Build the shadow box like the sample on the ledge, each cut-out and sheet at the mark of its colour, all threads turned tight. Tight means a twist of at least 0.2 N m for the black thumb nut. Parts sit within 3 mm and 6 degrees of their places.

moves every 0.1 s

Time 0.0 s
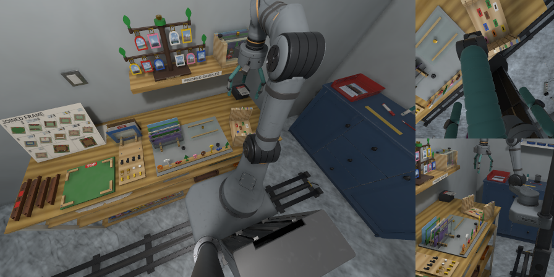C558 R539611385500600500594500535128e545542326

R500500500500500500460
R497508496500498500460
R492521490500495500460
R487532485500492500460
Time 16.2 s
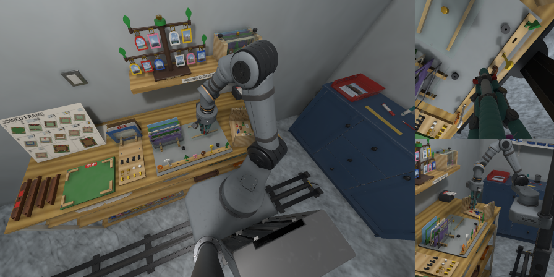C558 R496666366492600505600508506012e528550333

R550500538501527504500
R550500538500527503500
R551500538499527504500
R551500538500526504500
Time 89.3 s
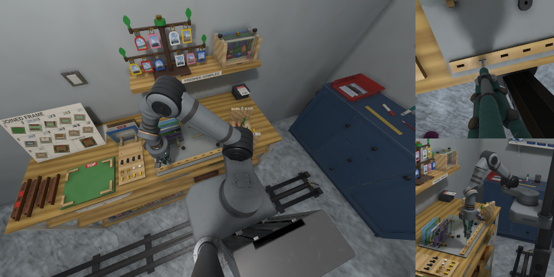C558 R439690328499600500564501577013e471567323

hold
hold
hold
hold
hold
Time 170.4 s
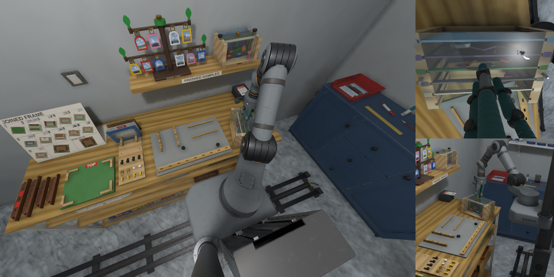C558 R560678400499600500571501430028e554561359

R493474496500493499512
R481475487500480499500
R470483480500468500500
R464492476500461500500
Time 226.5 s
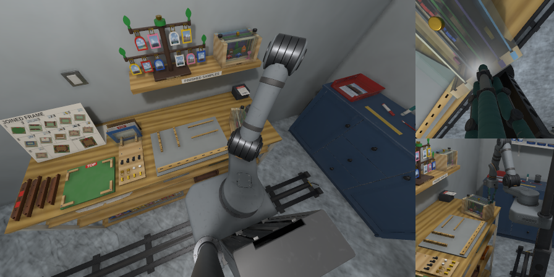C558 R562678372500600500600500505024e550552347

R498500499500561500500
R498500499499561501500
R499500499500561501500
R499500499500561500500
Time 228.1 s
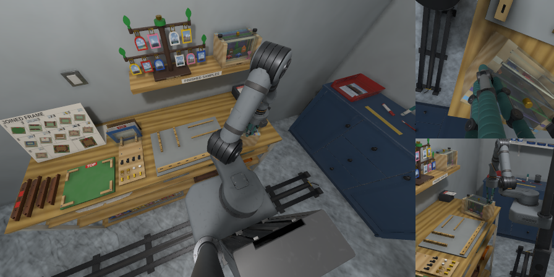C558 R562678371500600500401500516024e542555345

hold
R500499499500500500515
hold
hold
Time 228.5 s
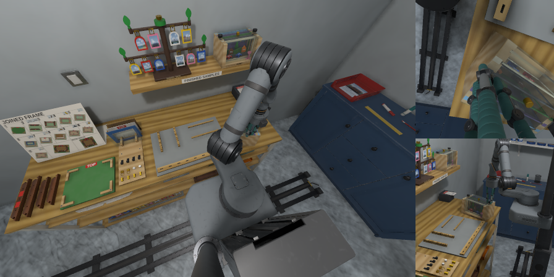C558 R562678371500600500401500517027e542555345

hold
hold
hold
R500500500500496500500
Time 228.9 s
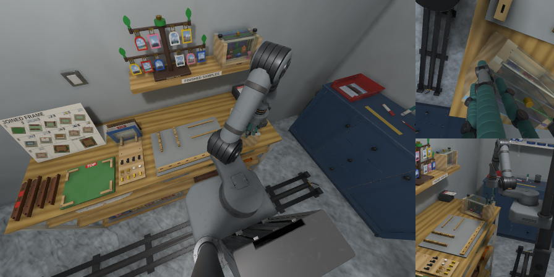C558 R562678371500600500401500516040e542555345

R500500500500475500500
R500500500500453500500
R500500500500442500500
R500500500500441501500
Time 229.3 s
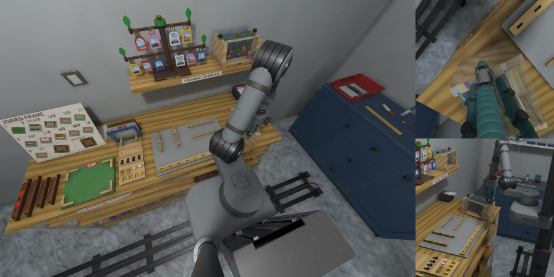C558 R562678371500600500409500458040e543555345

R500500500500441501500
R500500500500440500500
R500500500501440500500
R500500500501440500500
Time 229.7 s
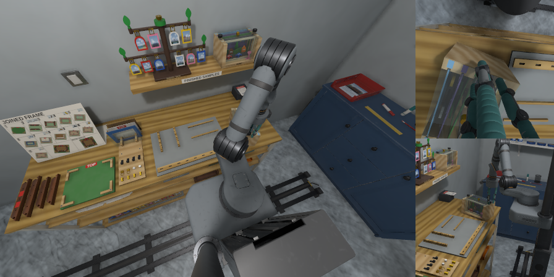C558 R562678371500600500465500406040e545553346

R500500500500440500500
R500500500500441500500
R500500500500441501500
R500500500500441501500
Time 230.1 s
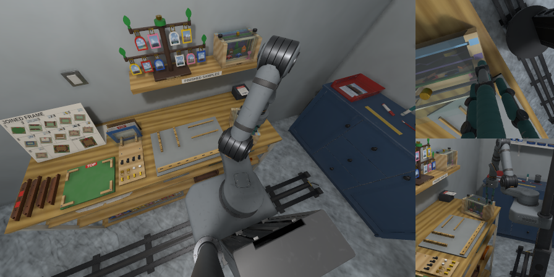C558 R562678371500600500551500414040e547552347

R500500500500440500500
R500500500500441500500
R500500500500440500500
R500500500500441500500
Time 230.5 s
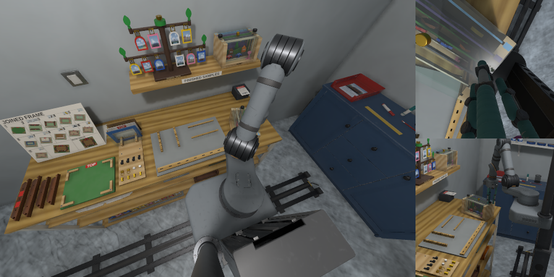C558 R562678371500600500600500498040e549552347

R500500501500441501500
R500500500500441501500
R500500500500441500500
R500500500500440500500
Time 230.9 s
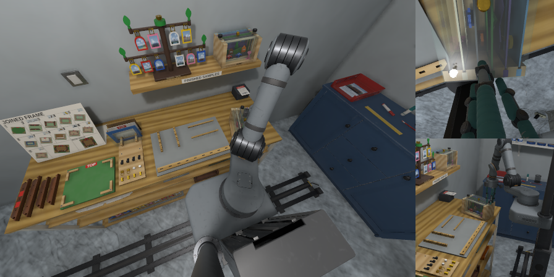C558 R562678371500600500572500569040e551551347

R500500500500441500500
R500500500500444501461
R500500500500466501500
R500500500500488500500
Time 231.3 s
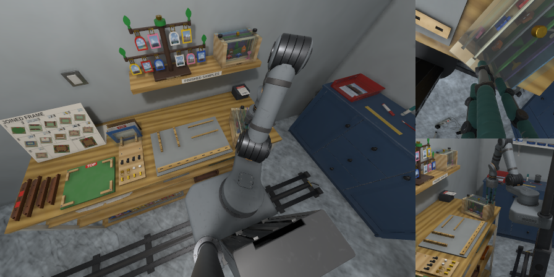C558 R562678371499600500495500600036e553551347

hold
hold
hold
hold
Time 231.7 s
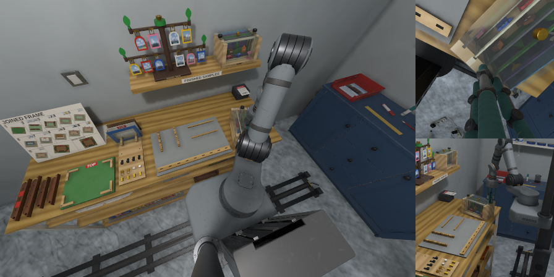C558 R562678371500600500494500600025e553551347

hold
R500500500500504500500
R500500500500525500500
R500500499500548500500
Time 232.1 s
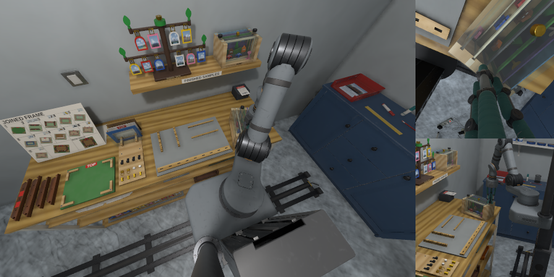C558 R562678371500600500509500600025e553551347

R500500499500558500500
R500500499500559500500
R500500499500560500500
R500500499500560500500
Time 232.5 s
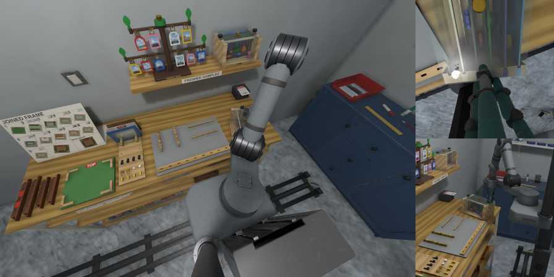C558 R562678371500600500576500565025e551551347

R500500499500560500500
R499500499500560500500
R499500499500560500500
R499500499500560500500
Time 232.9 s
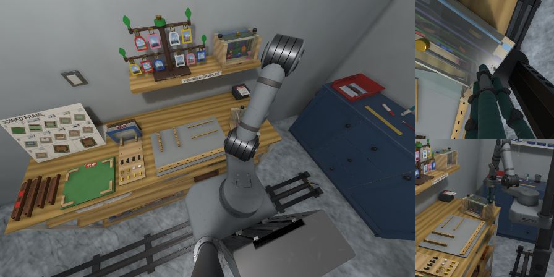C558 R562678371500600500598500481025e549552347

R499500498500559500500
R499500498500559500500
R499500498499560500500
R499500498499560500500
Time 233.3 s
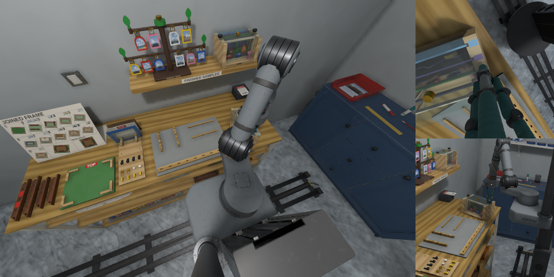C558 R562678371500600500536500407025e546553347

R499500498500559500500
R499500499500560500500
R499500499500559500500
R499500499500559501500
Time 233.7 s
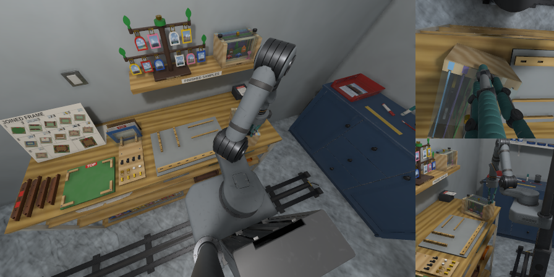C558 R562678371500600500459500409025e544554346

R499500499500559501500
R499500499500560500500
R499500499499560500500
R499500499500556500500
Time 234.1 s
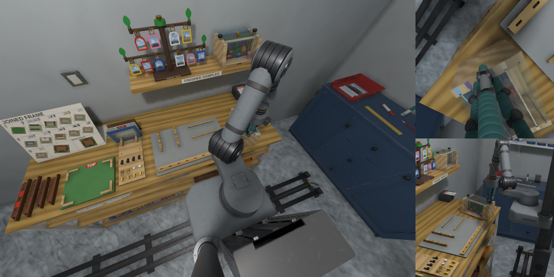C558 R562678371500600500401500485025e542555345

R499500499500534500500
R499500499500513500500
hold
hold
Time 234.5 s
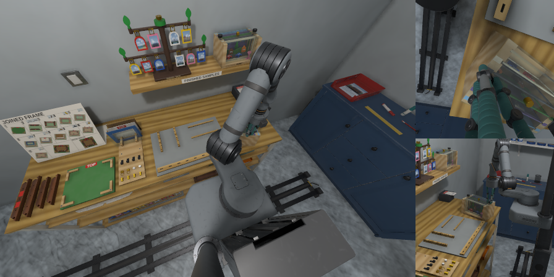C558 R562678371500600500401500517025e541556345

R499500499500499500515
hold
hold
hold
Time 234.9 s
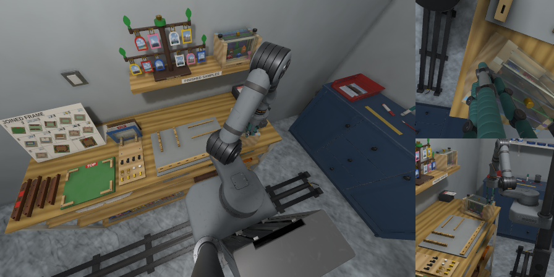C558 R562678371500600500401500516037e542556345

hold
hold
R500499500500496500500
R500499500500475500500
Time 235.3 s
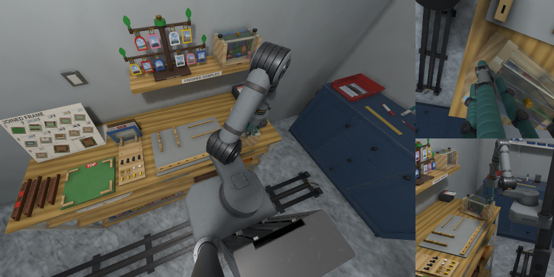C558 R562678371500600500401500514040e541555345

R500500500500453500500
R500500501500442500500
R501500501500440500500
R500500500500441501500
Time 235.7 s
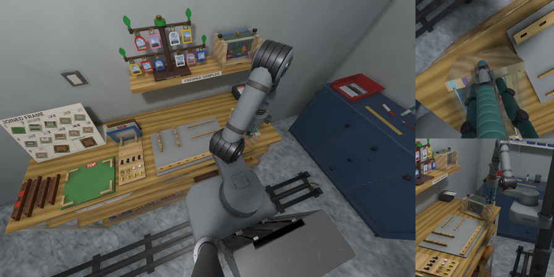C558 R562678371500600500420500439040e543554345

R500500500500441501500
R500500500500441500500
R500500500500441500500
R500500500500440500500
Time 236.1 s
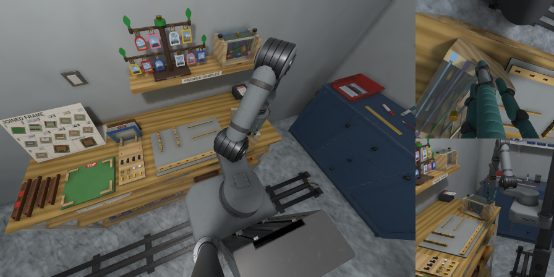C558 R562678371500600500497500400040e545553346

R500500500500440501500
R500500500501440501500
R500500500501440501500
R500500500500440500500
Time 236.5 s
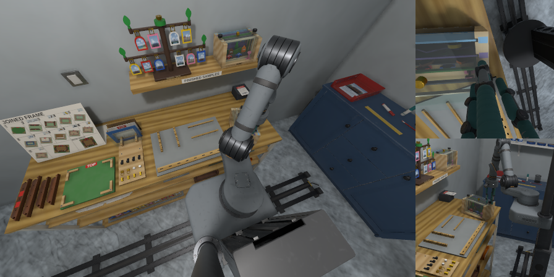C558 R562678371500600500577501436040e547552347

R500500500500441500500
R500500500500441500500
R500500500500440500500
R500499500500441500500
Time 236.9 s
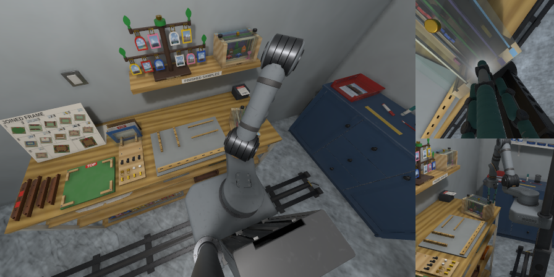C558 R562678371500600500600500509040e549552347

R500499500500441501500
R500500500500441501500
R500501500500441500500
R500500500500441500500
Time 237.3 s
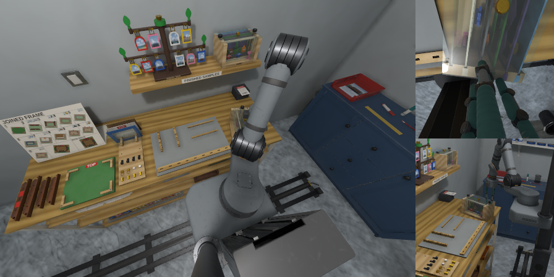C558 R562678371500600500546500589040e551551347

R500500500500444500460
R500500500500466501500
R500500500500488501500
hold
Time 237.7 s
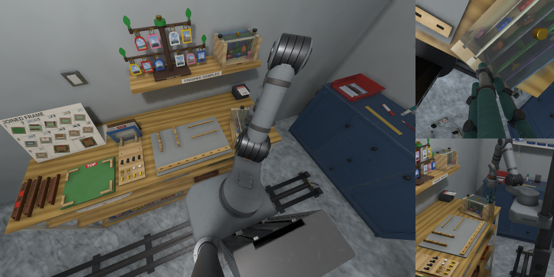C558 R562677371499600500494500600028e553551347

hold
hold
hold
hold
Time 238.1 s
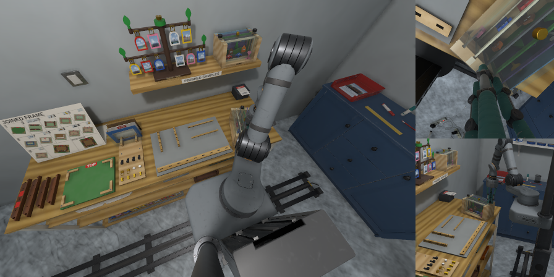C558 R562678371499600500494500600025e553551347

R499500500500505500500
R499500500500525500500
R499500500500547500500
R499500500500558500500
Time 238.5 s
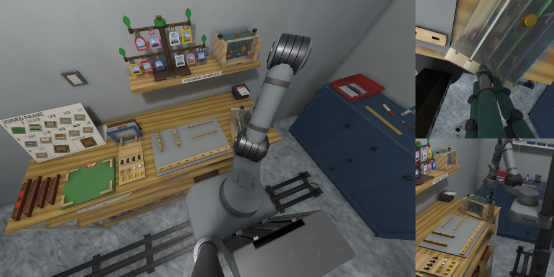C558 R562678371499600500529500596025e552551347

R499500500500561500500
R499500500499560500500
R499500500499560500500
R499500500500561500500
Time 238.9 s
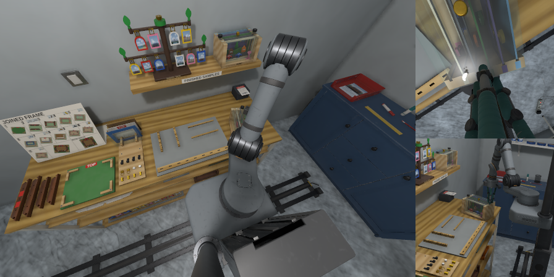C558 R562678371500600500593500538025e550551347

R499500499500561500500
R500500499500561500500
R500500499500560500500
R500500499499560500500
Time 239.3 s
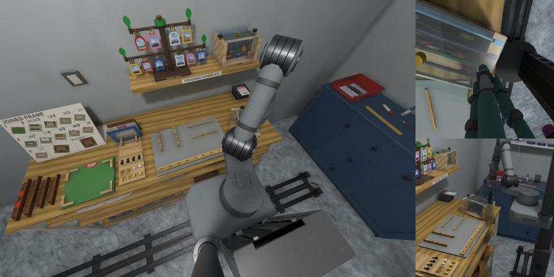C558 R562678371500600500587500450025e548552347

R500499499499560500500
R500499499500560500500
R500499499500560500500
R500499499500560500500
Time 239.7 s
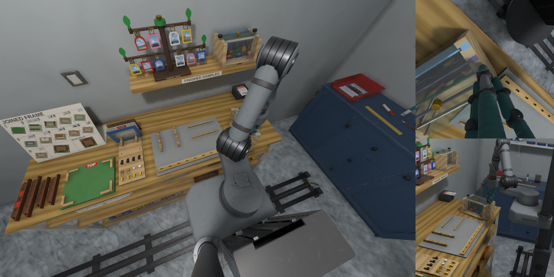C558 R562678371500600500515500401025e546553346

R499499498499560500500
R499499498499560500500
R499499498499560500500
R499499498499559500500
